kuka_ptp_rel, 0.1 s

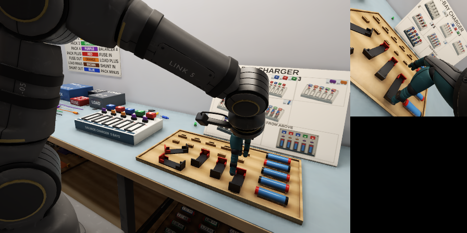R joints 29 8 -24 110 46 48 -80, 390 -265 882, 0 1 -100, 100 2 0, 81, tips 13 -10 103, 18 87 105, 3 88 105. Torso joints 406. Base. Camera -40 -338 1130, 82 48 -32, 51 -86 3

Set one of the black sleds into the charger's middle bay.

PTP_REL {A1 -0.05, A2 -0.11, A3 0.02, A4 0.21, A5 0.03, A6 -0.12, A7 -0.05}
